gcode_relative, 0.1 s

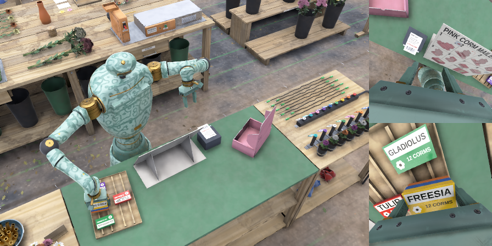R 426 -497 47, 0 0 -100, -53 -85 0, 94. L 425 215 342, 24 -9 -97, -3 -100 8, 60. Base. Camera 1375 -762 1632, -49 48 -73, 70 71 -1

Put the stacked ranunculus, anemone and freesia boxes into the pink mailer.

T1 G91 G1 X-0.6 Y-0.5 Z11.7 A0.0 B0.0 C0.0 S90.8
